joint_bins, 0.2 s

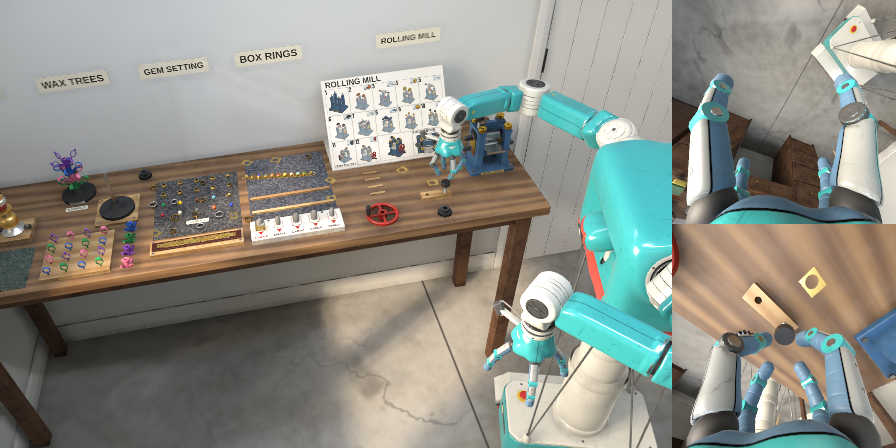R joints 63 69 -50 94 -92 97 19, 487 -370 102, 0 1 -100, -95 -31 0, 38, tips 0 -26 123, 26 0 123, 0 26 123, -26 0 123. L joints 124 104 -109 117 -68 92 -57, 348 431 227, 1 0 -100, 0 -100 0, 126, tips 0 73 123, 73 0 123, 0 -73 123, -73 0 123. Torso joints 415. Base. Camera 579 1159 1252, 13 -73 -67, -99 -13 -5

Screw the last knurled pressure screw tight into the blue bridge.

126 127 127 127 126 126 127 78 128 128 128 128 128 128 128 128 128 128 128 128 128 128 128 128 128 128 128 255 128 128 128 128 128 128 128 128 128 128 128 128 128 128 128 128
